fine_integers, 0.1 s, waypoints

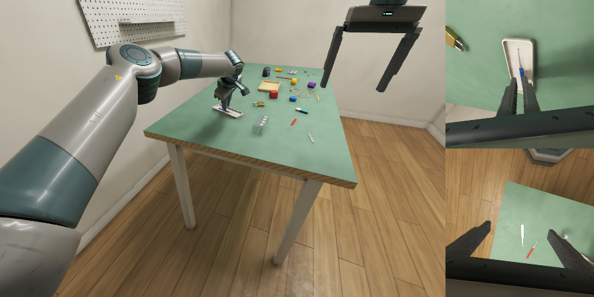R 697 -192 237, 0 0 -100, 0 100 0, 128. L 923 212 39, 54 20 -82, -80 42 -43, 12. Camera 141 22 388, 77 20 -60, 25 -97 0
69709,-19219,23716,-19,-31393,10,12800,92256,21243,3900,-14263,21002,-1914,1190

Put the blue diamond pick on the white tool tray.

69687,-19244,23722,-23,-31413,11,12800,90464,20714,8182,-14327,21028,-1953,1190
